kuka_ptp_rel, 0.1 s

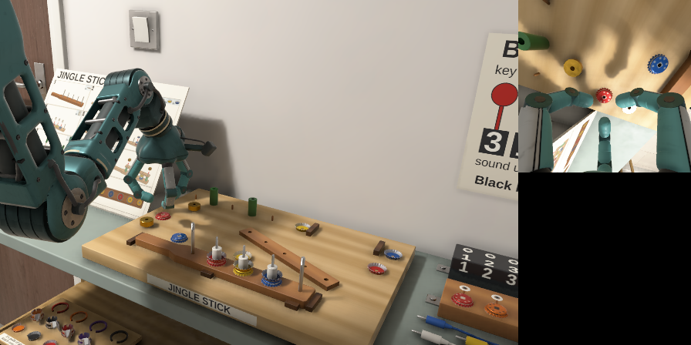R joints -18 14 109 -15 -86 -161, 486 102 56, -1 -1 -100, -100 9 1, 37, tips 0 -27 136, 23 13 136, -23 13 136. Torso joints 682. Base. Camera -133 -460 414, 82 46 -33, 50 -86 5

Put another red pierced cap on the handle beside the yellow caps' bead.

PTP_REL {A1 0.04, A2 -0.09, A3 -0.24, A4 0.13, A5 0.33, A6 -0.09}
GRIP(37.1)
